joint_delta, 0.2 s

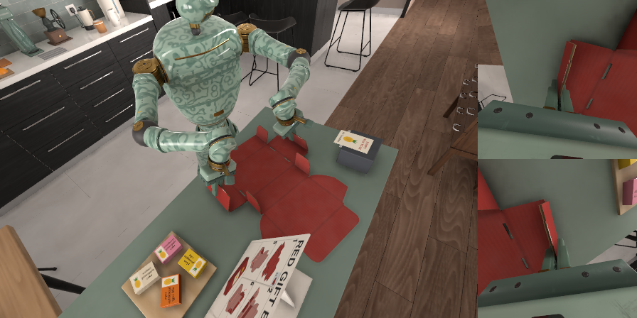R joints 92 26 -72 72 113 -138 -95, 632 -245 46, 3 -30 -95, 11 -95 30, 2. L joints 98 15 -85 72 129 -139 -64, 587 130 47, -4 31 -95, 11 -94 -31, 2. Torso joints 210. Base. Camera 1055 -320 674, -60 26 -76, 52 85 -12

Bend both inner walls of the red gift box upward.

R534488479502548472533501 L537478483483543484518501 B500500500
